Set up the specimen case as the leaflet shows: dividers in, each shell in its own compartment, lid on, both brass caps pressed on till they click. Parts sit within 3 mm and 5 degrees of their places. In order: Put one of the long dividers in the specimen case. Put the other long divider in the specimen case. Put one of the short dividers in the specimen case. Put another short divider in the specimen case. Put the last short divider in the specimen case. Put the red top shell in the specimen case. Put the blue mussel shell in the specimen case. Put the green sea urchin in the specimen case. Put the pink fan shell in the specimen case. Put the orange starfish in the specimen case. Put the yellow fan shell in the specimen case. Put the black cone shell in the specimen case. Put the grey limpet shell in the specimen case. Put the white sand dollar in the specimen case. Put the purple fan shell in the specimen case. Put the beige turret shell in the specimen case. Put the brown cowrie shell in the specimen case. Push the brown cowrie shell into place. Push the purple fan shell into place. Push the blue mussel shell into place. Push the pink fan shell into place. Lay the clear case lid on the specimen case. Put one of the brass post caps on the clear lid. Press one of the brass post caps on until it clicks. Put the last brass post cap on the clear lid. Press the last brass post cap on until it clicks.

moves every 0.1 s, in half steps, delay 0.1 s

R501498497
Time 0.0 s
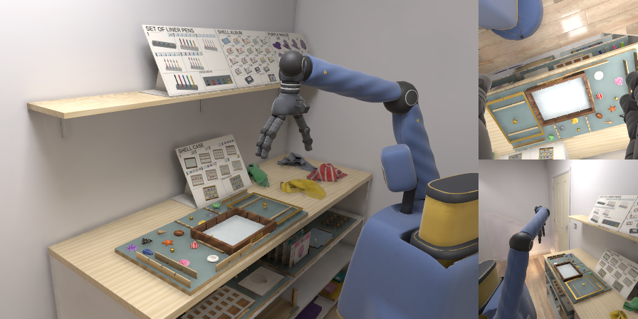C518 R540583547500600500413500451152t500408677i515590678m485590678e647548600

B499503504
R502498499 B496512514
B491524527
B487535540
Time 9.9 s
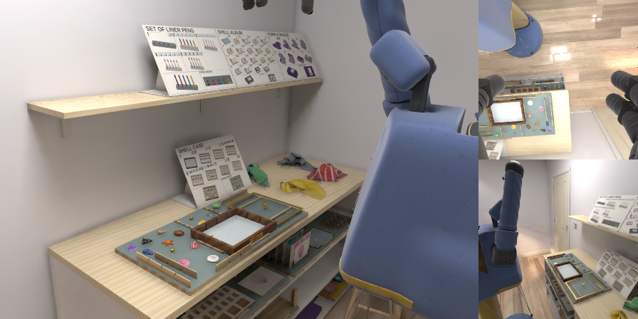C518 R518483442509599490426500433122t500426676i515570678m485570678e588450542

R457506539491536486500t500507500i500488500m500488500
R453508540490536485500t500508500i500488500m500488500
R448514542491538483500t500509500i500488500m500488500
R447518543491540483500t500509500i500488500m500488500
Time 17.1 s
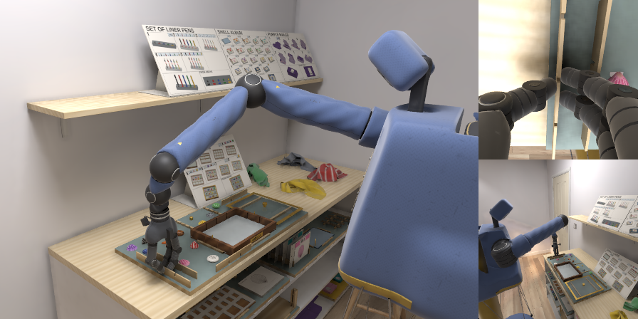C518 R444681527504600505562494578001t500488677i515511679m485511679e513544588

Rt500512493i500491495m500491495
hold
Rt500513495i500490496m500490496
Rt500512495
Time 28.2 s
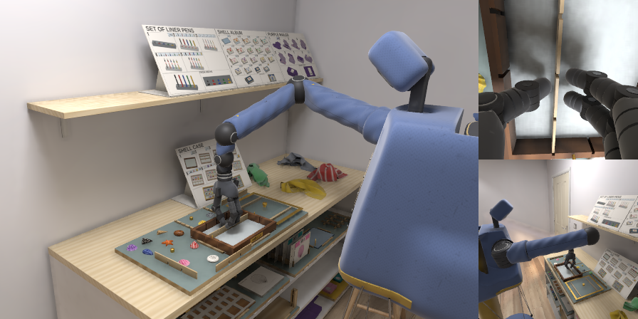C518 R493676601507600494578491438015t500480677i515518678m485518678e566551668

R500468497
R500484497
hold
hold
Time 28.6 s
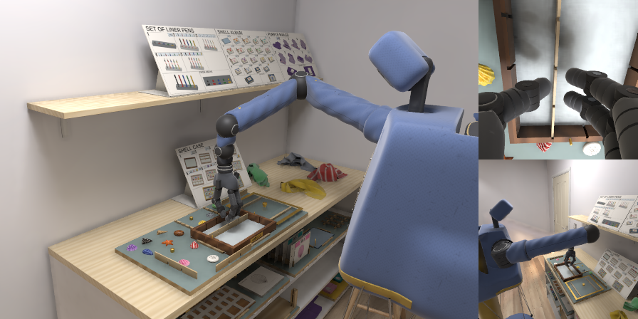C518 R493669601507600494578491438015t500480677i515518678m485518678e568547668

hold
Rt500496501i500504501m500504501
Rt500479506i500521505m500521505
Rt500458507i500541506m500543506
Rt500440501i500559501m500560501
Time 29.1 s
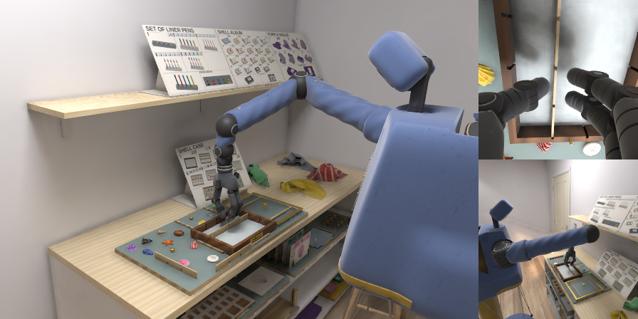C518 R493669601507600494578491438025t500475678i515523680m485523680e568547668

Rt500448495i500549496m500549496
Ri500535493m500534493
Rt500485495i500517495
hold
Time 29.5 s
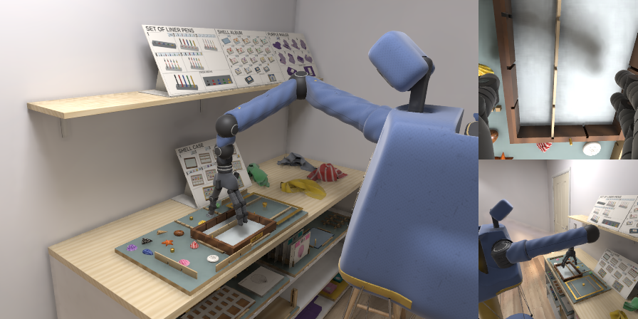C518 R493669601507600494578491438147t500413679i515582681m485583681e568547668

hold
R495498509499500499500
R488502521497500497500
R478506540496500496500e499506501
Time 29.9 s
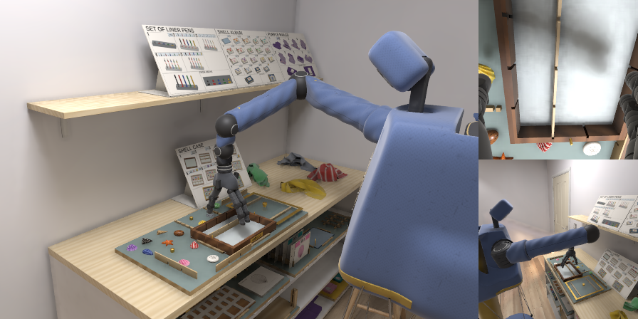C518 R493669602508600494578490438152t500408677i515590678m485590678e568547668

R469508556496500493500
R458508576493500490500
R454514589491500489500e476500482
R448514594491500489500e461486468
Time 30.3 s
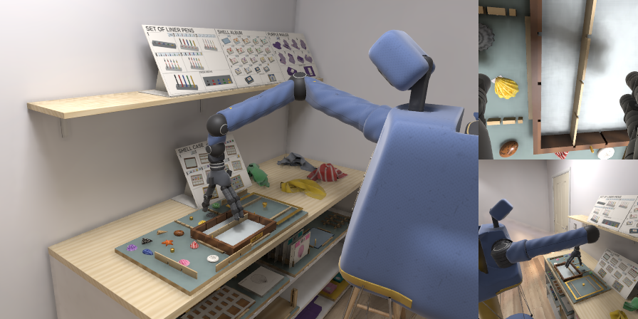C518 R486671614513599489577483439152t500407677i515590678m485590678e567548667

R448512591493498490500e453494463
R455508581494500492500e453510466
R466508567497500492500e451524467
R477504547497500494500e460520472
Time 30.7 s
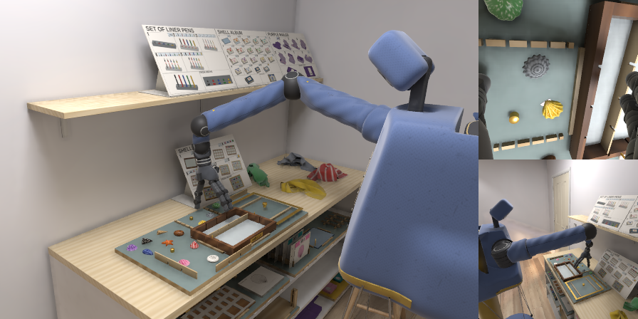C518 R476675634522596482575472441152t500407677i515590678m485590678e558547660

R485502527500500497500e473514479
R495500509
R500498500
hold
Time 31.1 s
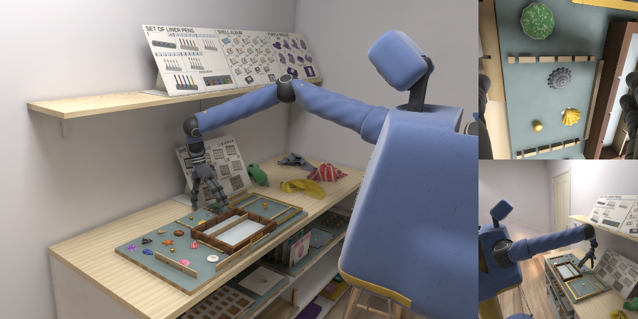C518 R472676641525595480574468441152t500407677i515590678m485590678e553549657

R500498497500500500500
hold
hold
R501508499
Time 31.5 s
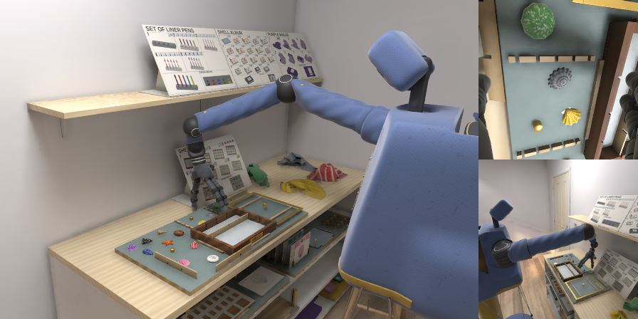C518 R472676641525595480574468441152t500407677i515590678m485590678e553549657

R501518499
R500522497
R500516497
R501510499
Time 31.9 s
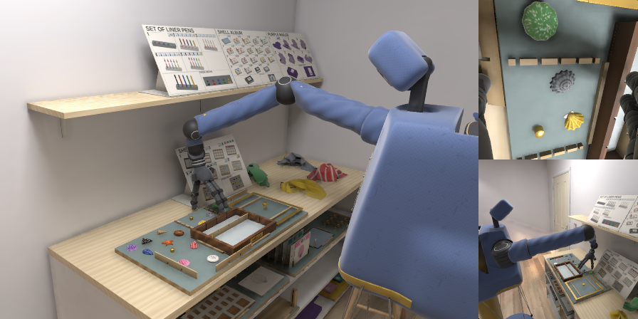C518 R472679641525595480574468441152t500407677i515590678m485590678e552552657

R501506496
R497502489
R491500483t500501500
R487500479
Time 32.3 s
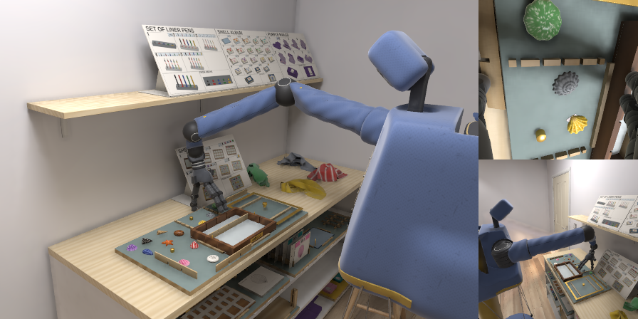C518 R471681641524595480574469441152t500407676i515590678m485590678e552553657

R487500476
R488498478t500502501
R491498480
R496498487
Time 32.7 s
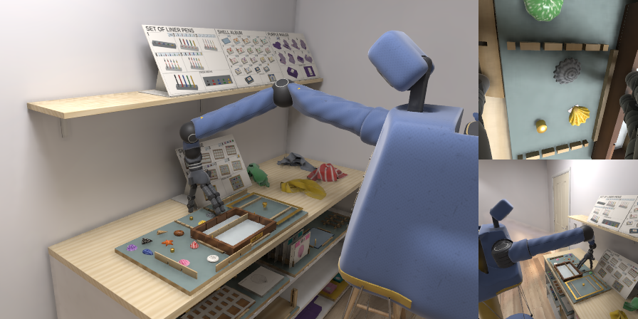C518 R468681637524595481574469441152t500407676i515590678m485590678e549554654

Rt500503501
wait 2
R501500496t500503502
R503502494
R500502492
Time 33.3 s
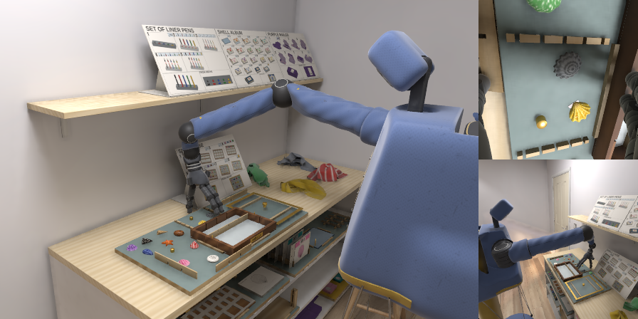C518 R467681636524595481574469441152t500407676i515590678m485590678e548554654

R497502489
R494502486t500504501
R495502485
hold
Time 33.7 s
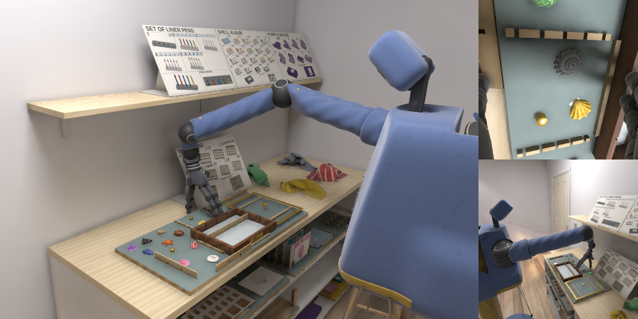C518 R466682635524595481574470440152t500407676i515590678m485590678e548554653

R501500493
Rt500505502
hold
R503498494
R504488496t500505503
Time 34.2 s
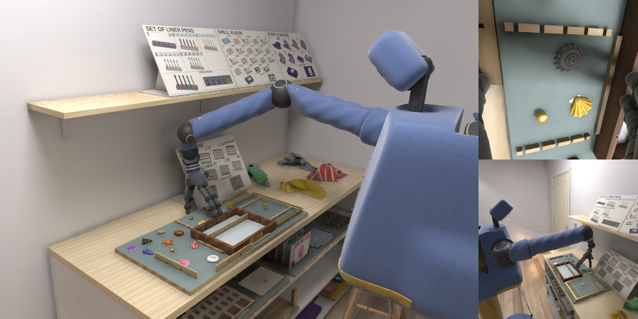C518 R466682634524595481574470441152t500407676i515590678m485590678e547554653

R507478501
R523474522t500504502
R542478546t500499499
R559486568t500497498e545486537
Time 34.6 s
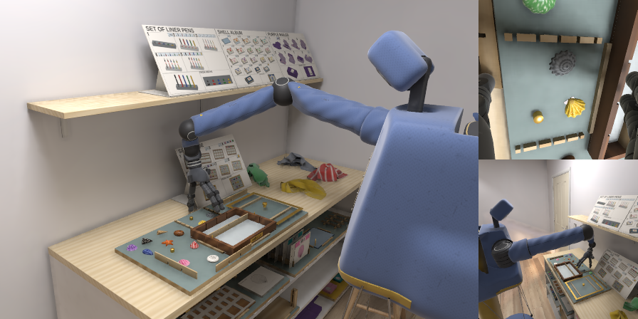C518 R469678637525595481574469441152t500412679i515590678m485590678e549552654

R571492582t500496498e553488543
R575494586e556490543
R578496586
R575494583
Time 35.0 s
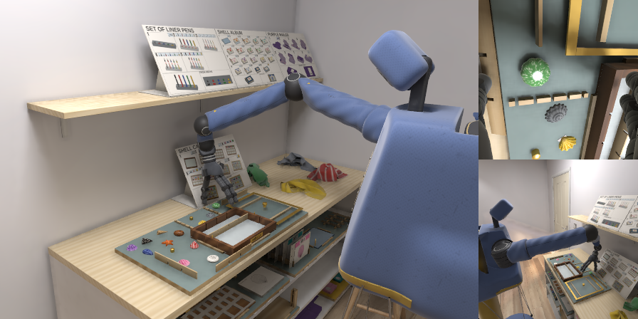C518 R484677655524595480575468441152t500408677i515590678m485590678e562548664

R577494588503500500500
R575494586
R574494585
R566496575e541494520
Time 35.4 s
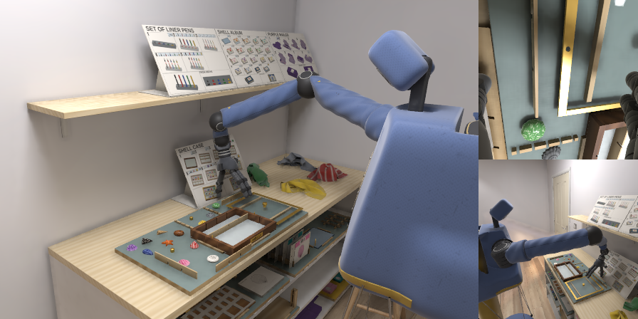C518 R500676674524595481575469441152t500408677i515590678m485590678e577546674

R555496561e530498515
R537500539e516506510
R522504521
R509504508
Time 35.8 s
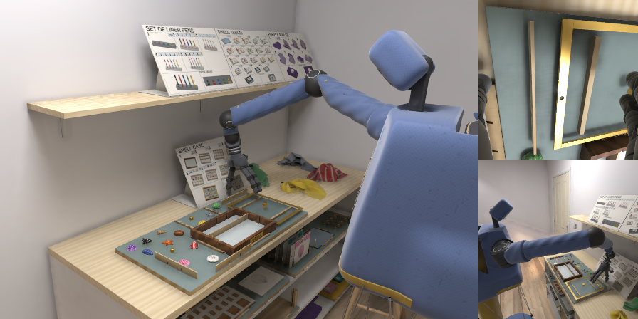C518 R511677686524595480575469441152t500408677i515590678m485590678e586545678

hold
hold
hold
R500504494
R498512493501500499500
